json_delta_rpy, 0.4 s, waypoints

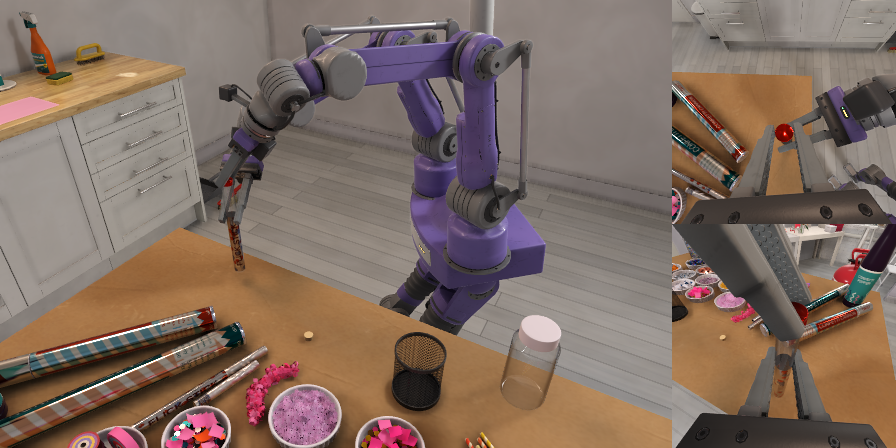R 527 292 167, 23 81 -54, 96 -28 -1, 21. L 524 284 255, 51 -28 -81, -48 -88 0, 26. Camera 401 1168 712, -9 -83 -55, -99 11 -1

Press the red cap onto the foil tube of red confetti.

{"right": {"position": {"x": -0.9, "y": 0.3, "z": -0.2}, "rotation": {"roll": 0.2, "pitch": -0.5, "yaw": 0.2}, "grip": 0.00}, "left": {"position": {"x": -0.5, "y": -0.1, "z": -6.2}, "rotation": {"roll": 1.7, "pitch": 3.4, "yaw": 0.0}, "grip": 0.00}}
